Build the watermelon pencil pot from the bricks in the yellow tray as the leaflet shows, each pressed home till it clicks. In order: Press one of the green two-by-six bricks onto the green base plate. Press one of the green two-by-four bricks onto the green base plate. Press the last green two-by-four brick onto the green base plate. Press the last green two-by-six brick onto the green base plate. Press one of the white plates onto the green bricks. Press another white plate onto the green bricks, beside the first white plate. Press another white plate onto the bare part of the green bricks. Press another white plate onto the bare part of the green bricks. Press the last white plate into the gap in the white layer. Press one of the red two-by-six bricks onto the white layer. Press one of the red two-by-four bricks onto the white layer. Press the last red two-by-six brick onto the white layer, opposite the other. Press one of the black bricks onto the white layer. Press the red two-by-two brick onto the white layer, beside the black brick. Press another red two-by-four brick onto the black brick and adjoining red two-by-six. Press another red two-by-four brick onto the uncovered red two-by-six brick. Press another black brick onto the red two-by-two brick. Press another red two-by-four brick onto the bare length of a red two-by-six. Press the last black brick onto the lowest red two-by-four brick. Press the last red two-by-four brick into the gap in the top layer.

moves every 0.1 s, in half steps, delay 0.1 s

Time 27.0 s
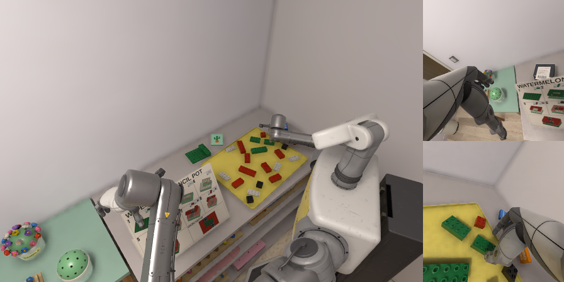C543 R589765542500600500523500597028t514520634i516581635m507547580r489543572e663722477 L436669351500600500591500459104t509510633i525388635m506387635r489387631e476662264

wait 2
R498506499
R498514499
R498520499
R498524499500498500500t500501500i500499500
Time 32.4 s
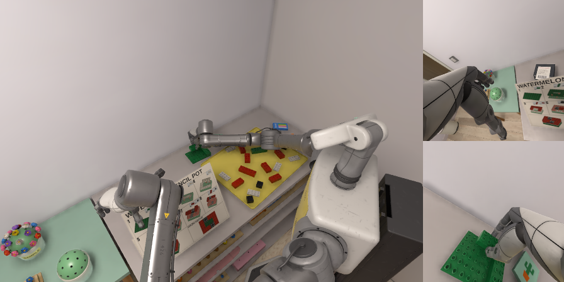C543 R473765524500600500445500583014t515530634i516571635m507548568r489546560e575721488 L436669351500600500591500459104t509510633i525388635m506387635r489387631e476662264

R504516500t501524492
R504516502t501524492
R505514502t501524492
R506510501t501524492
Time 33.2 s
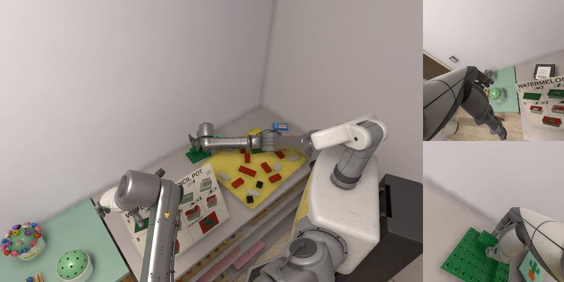C543 R474770525500600500445500583014t515530634i516571635m507548568r489546560e576723487 L436669351500600500591500459104t509510633i525388635m506387635r489387631e476662264

Rt501523493
Rt501523493
Rt501523493
Rt501524492
Rt501524492
Rt501527491i504473490
R503506499t502529490i505471489
R503512499t501530489
R503516499t501530489
R501522498t502529489i503470488
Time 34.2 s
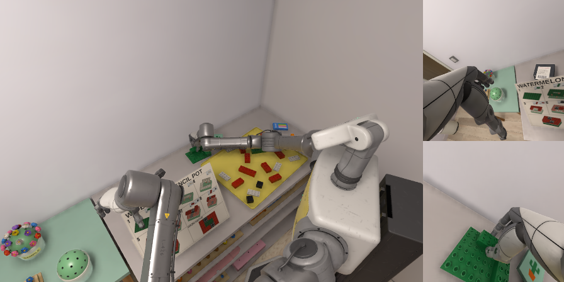C543 R474771525500600500445500583014t515530634i519571635m507548568r489546560e576723487 L436668351500600500591500459104t509510633i525388635m506387635r489387631e476662264

R500526500t501529490
R500528500t503529490
R503528499t503530490
R503526499t503530490
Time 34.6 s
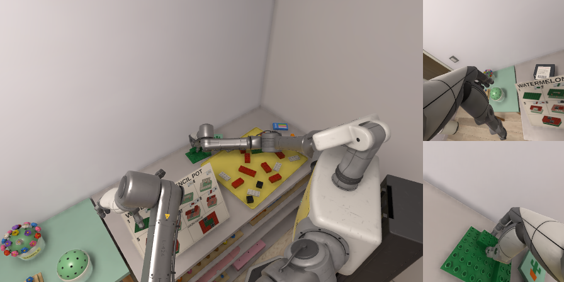C543 R474772525500600501445499584014t515530633i518571635m507548568r489546560e575723486 L436669350500600500591500459104t509510633i525388635m506387635r489387631e476662264

Rt503530490
Rt503530490
Rt503530490
Rt503530490
Rt503530490
Rt503530490
Rt502523493i502478492
R501512498t500508498i500492498
R501500498t500499500i501500500
R503498499i501500500
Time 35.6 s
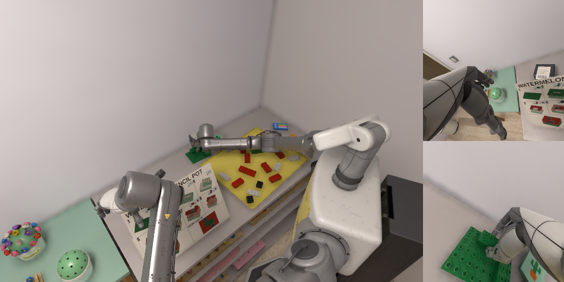C543 R474771525500600500445500584014t515530633i517572635m507548568r489546560e575723486 L436669350500600500591500459104t509510633i525388635m506387635r489387631e476662265

R503498499i501500500
Rt500500499i500501500
R504494500t500498500i501503500e496492505
R503484499t499494500i500506500m500499504r500499503
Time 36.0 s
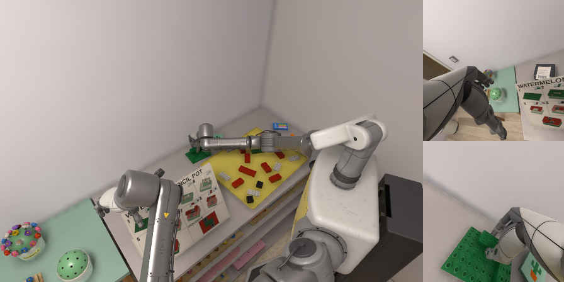C543 R473772525500600500445500583018t515527633i518573635m507548568r489546560e576724487 L436669351500600500591500459104t509510633i525388635m506387635r489387631e476662264

R504472500i499506500m500499507r500498506
R521458503500504500500t499497500i498503500m500498508r500498508
R543450511500512500500t499498500i498502500m499500507r500498507
R573462518500520500500m499500505r500499505
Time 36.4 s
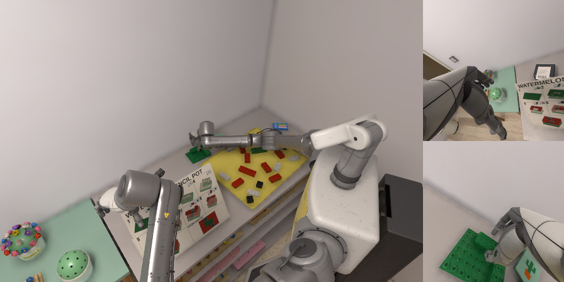C543 R475766525500600500446500584025t514522633i517579635m507547575r489544566e578722489 L435669351500600500591500459104t509510633i525388635m506387635r489387631e476662264

R594480520498524499500
R603492524498528499500i500501500
R606496528500530500500e569508511
R605500525501528498500m500500501e570504510
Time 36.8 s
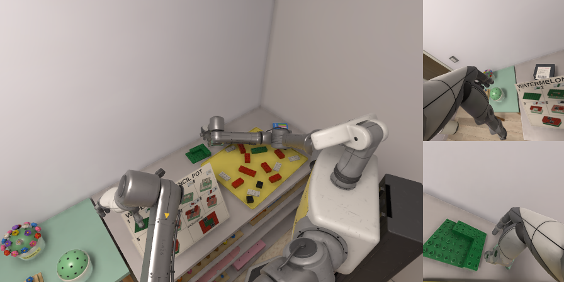C543 R493760529499600500461500592027t514521634i516581635m506547579r489543571e591724492 L436669351500600500591500459104t509510633i525388635m506387635r489387631e476662264

R605498525499528497500e567504506
R606496523499528497500e565506501
R606498523501530498500e566504499
R605498525500530500500
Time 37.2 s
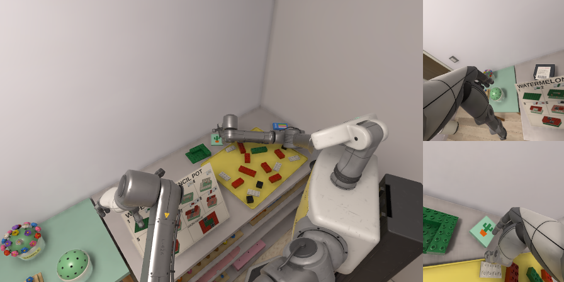C543 R516760535500600500481500598027t514521634i516581635m506547580r489543571e608725494 L436669351500600500591500459104t509510633i525388635m506387635r489387631e476662264

R605498525498528499500
R606498523499528497500
R606498523501530498500
R605498525501530498500
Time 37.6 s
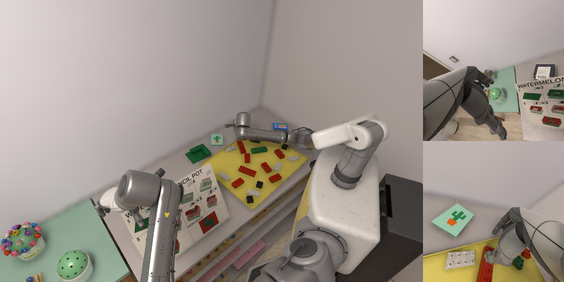C543 R539760540499600500503501600027t514521634i516581635m506547580r489543571e624725492 L436669351500600500591500459104t509510633i525388635m506387635r489387631e476662264

R603498524501528498500e559492491
R596508521501526498500e552492491
R580516518501522498500
R552522510501514498500 L501500498
